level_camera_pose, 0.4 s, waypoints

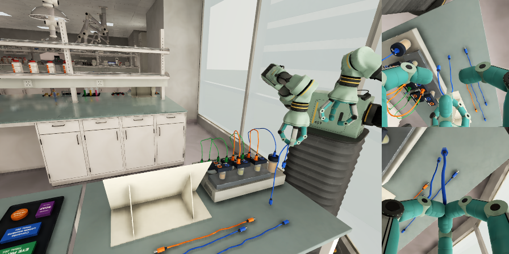R 428 312 710, 0 100 0, 57 0 -82, 0, tips 0 -9 133, 6 3 133, -6 3 133. L 578 210 717, -6 99 8, 51 10 -86, 37, tips 0 27 133, 23 -13 133, -23 -13 133. Base. Camera 658, 1 33 94, 100 -4 0
R607578427500600500557500418000t500500500i500500500m500500500 L644552429494599508551510414037t500500500i500500500m500500500 B500500500

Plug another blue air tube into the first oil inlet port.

R620547431513599490569483429013t500517486i479488478m521488477 L648564425467591525568541440040t500501500i502499500m498499500
